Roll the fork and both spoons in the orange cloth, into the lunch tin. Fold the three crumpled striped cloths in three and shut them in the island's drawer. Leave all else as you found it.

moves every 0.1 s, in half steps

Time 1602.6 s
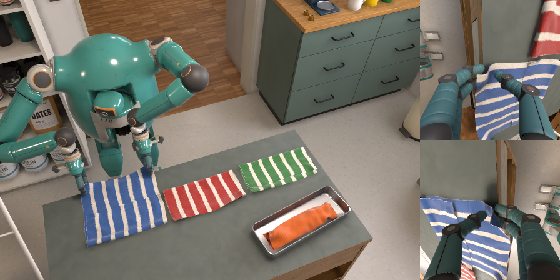C550 R372806445512593465469538587011t500487646i512516647m488514647e293773466 L432806469513593465531463413015t500516646i512483646m488485647e482703488

R497502507502500502500t500506500i500495500m500494500 L499502504502500502500t500495500i500505500m500506500
R497500505502500502500t500506500i500495500m500494500 L499500504502500502500t500495500i500505500m500506500
R499500504t500506500i500494500m500494500 L499502506t500495500i500505500m500506500
R499502504502500500500t500506500i500494500m500494500 L499502506502500500500t500495500i500505500m500506500
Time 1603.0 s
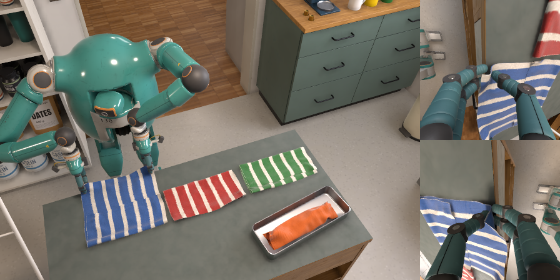C550 R371806446512593466469536588000t500493646i512510647m488507647e292773466 L432806471512593466531464412003t500510646i512488646m488492647e482703488

R499502504t500506499i500494499m500494499 L497502505t500495500i500505500m500506500
R499502504502500502500i500494500m500493499 L497502505502500502500t500495500i500505500m500506500
R497502505502500502500t500503499i500494500 L499502504t500494499i500505500m500506499
Ri500493499 Lt500493499i500505500
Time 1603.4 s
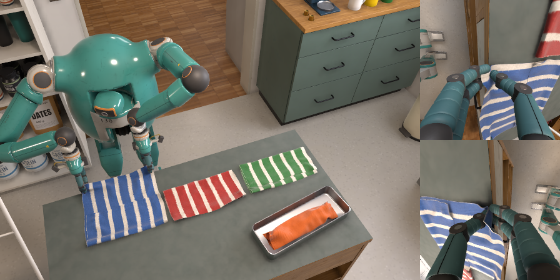C550 R371807447511594467469535588000t500493647i512507648m488506648e292773466 L431807471512594467532465412000t500508647i512492647m488495648e482704488

R500500502t500506497i500496498m500494497 Lt500497499i500506500
Rt500517491i500488494m500486493 Li500507499m500504498
Rt500526485i500482490m500479489 Lt500489495i500508496m500510496
Rt500530482i500478488m500476487 Lt500479489i500514492m500517492
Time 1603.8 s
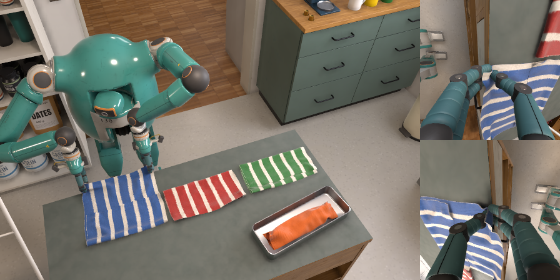C550 R371807447511594467469535588000t500495646i512504647m488504648e292773466 L431807471511594467532465412000t500508647i512494648m488496648e482704488

Rt500529482 Lt500470482i500520488m500523487
Lt500470482i500521488m500523487
hold
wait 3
Re494480491
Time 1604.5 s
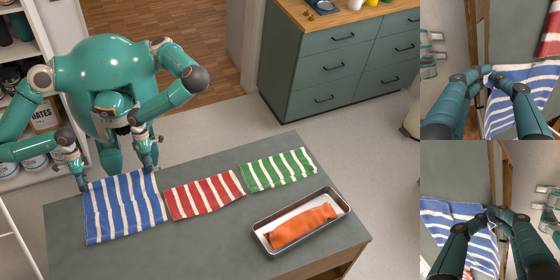C550 R371806447511594467469535588000t500497646i512503646m488504648e293773466 L431807471512594467532465412000t500505646i512495647m488497647e482704488

Re488450478
Re486434470
Re490432471 L500502502
Re493432473
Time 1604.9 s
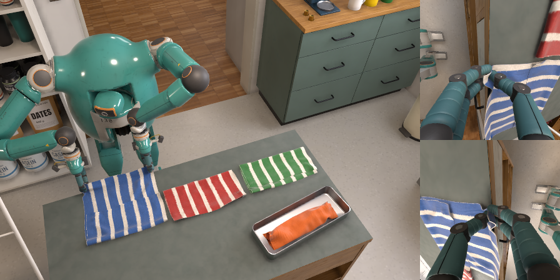C550 R371807447511594467469535588000t500497646i512503646m488504648e290761460 L431807472511594467532466412000t500505646i512495647m488497647e482704488

Re497432476
Re500436480
Re502438481
hold
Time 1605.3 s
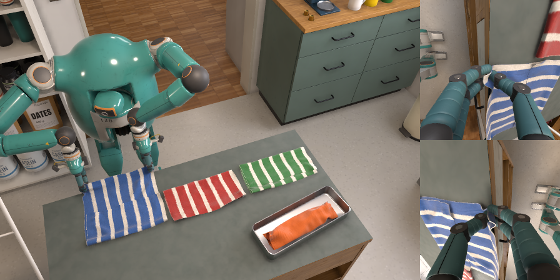C550 R371807447511594467469535588000t500497646i512503646m488504648e290747455 L431807472512594467532465412000t500505646i512495647m488497647e482704488

Re501484496
hold
hold
hold
hold
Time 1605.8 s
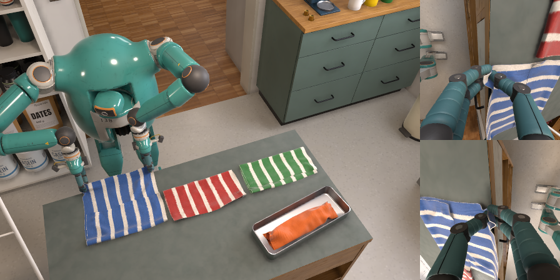C550 R371807447511594467469535588000t500497646i512503646m488504648e291745455 L431807472511594467532465412000t500505646i512495647m488497647e482704488

hold
hold
R500482502506500501500 L500482498506500501500
R500464502511500504500 L500462498511500504500e508458521
R500458500513500506500 L500456498513500506500
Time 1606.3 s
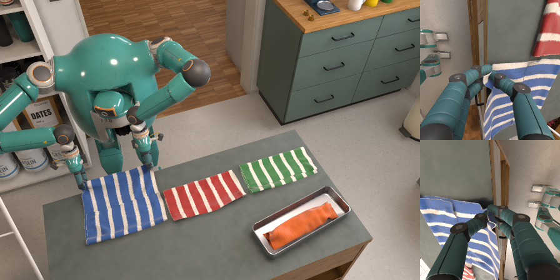C550 R371802448510596472468529590000t500497646i512503646m488504648e291742454 L431801471510596472532471410000t500505646i512495647m488497647e483699490

R500462498513500504500 L500462498513500506500
R500462498513500504500 L499464496513500504500
R501464496513500504500 L499464496511500504500
R504468489511500504500 L502466489509500504500
